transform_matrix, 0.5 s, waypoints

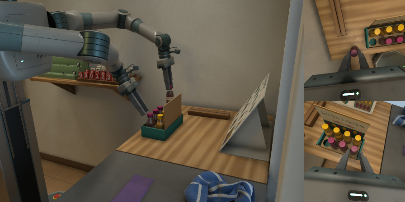R 516 234 125, 53 3 -85, 5 -100 0, 40. L 564 513 171, 14 -2 -99, -15 -99 0, 27. Base. Camera 941 -837 561, -32 89 -32, 94 33 -4
right matrix: 0.845 0.054 0.532 0.516 0.045 -0.999 0.030 0.234 0.533 -0.002 -0.846 0.125; gripper: 0.040
left matrix: 0.979 -0.153 0.136 0.564 -0.152 -0.988 -0.019 0.513 0.138 -0.002 -0.990 0.171; gripper: 0.027
base: 0.000 0.000 0.000

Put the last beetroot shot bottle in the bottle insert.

right matrix: 0.845 0.055 0.532 0.412 0.046 -0.998 0.031 0.206 0.533 -0.002 -0.846 0.120; gripper: 0.080
left matrix: 0.979 -0.155 0.135 0.568 -0.153 -0.988 -0.024 0.397 0.137 0.003 -0.991 0.179; gripper: 0.025
